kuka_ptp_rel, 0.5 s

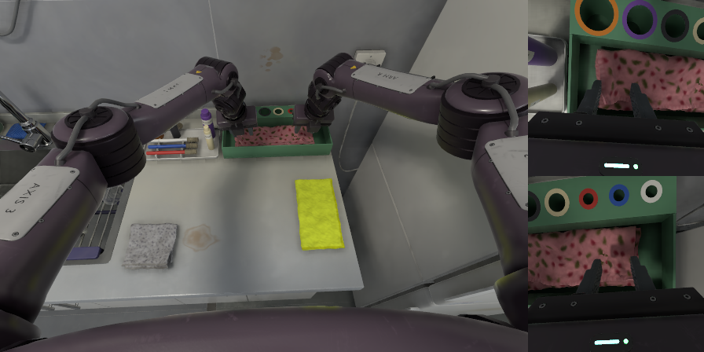R joints 85 18 -112 51 -50 1 -53, 706 -164 62, 35 7 -93, 1 -100 -7, 42. L joints 77 1 -93 32 -57 -10 -60, 705 37 61, 34 -9 -94, 1 -99 10, 42. Torso joints 758. Base. Camera 130 -4 657, 56 -3 -83, -5 -100 0

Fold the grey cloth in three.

R: PTP_REL {A1 4.77, A2 5.55, A3 2.44, A4 12.31, A5 -4.80, A6 -3.69, A7 4.18}
R: GRIP(44.7)
L: PTP_REL {A1 2.75, A2 8.68, A3 3.39, A4 19.12, A5 -6.33, A6 -5.95, A7 8.83}
L: GRIP(45.0)
